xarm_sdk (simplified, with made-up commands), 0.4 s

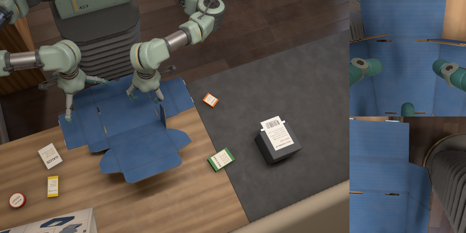R 414 -169 950, 1 -5 -100, -89 46 -3, 142, tips 0 -109 127, 94 54 130, -96 55 128. L 496 62 958, 0 1 -100, 87 49 0, 68, tips 0 42 146, 36 -21 146, -36 -21 147. Base. Camera 1010 -113 2024, -34 20 -92, 37 93 6
right.set_servo_cartesian([413.5, -169.3, 949.6, -178.3, -2.5, -117.2])
right.set_gripper_position(850)
right.move_thumb(0.0, -109.0, 127.0)
right.move_index(94.3, 54.3, 129.5)
right.move_middle(-96.1, 55.3, 128.3)
left.set_servo_cartesian([496.1, 62.2, 958.2, 180.0, -0.4, 119.5])
left.set_gripper_position(405)
left.move_thumb(0.0, 41.5, 146.5)
left.move_index(36.5, -20.9, 146.4)
left.move_middle(-36.4, -21.0, 146.5)
base.move(0.0, 0.0, 0.0)

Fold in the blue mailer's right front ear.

right.set_servo_cartesian([353.1, -268.9, 934.3, -178.0, -3.5, -127.8])
right.move_thumb(0.0, -109.4, 126.5)
right.move_index(95.7, 55.2, 127.9)
right.move_middle(-95.6, 55.8, 127.9)
left.set_servo_cartesian([496.9, 35.1, 879.3, 180.1, -0.1, 119.6])
left.set_gripper_position(408)
left.move_thumb(0.0, 41.7, 146.6)
left.move_index(36.8, -20.6, 146.4)
left.move_middle(-36.8, -21.1, 146.6)
base.move(-0.1, 0.0, 0.0)
